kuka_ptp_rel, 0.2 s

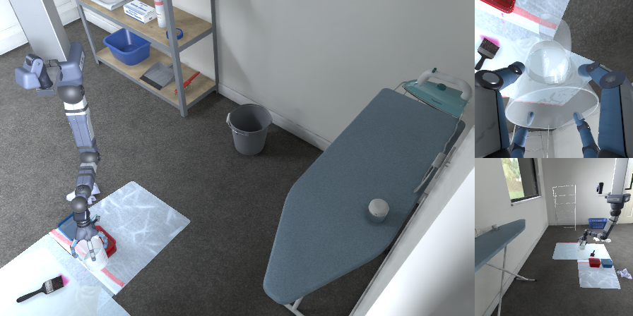R joints 4 10 87 1 -74 -26, 457 -38 390, 39 -3 -92, 86 36 35, 115, tips 0 -70 146, 62 -2 146, 0 62 146, -63 -2 146. Torso joints 24. Base. Camera 1376 511 1994, -65 10 -76, 15 99 -1

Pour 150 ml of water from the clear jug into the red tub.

PTP_REL {A1 0.02, A2 0.06, A3 -0.35, A4 -0.04, A5 0.28, A6 0.02}
GRIP(100.9)
SET_torso({t1 -0.8})
